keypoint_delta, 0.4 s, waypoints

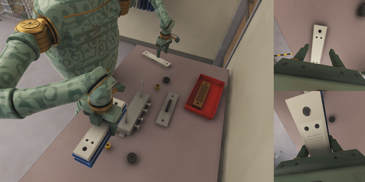R -85 522 325, 0 100 0, 91 0 -41, 59. L 205 670 1018, 0 100 0, -72 1 -70, 70. Base. Camera 752, 3 72 70, 100 -5 0

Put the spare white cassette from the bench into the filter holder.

R500499500510500496491500504 L486534523506501494494501504 B500500500
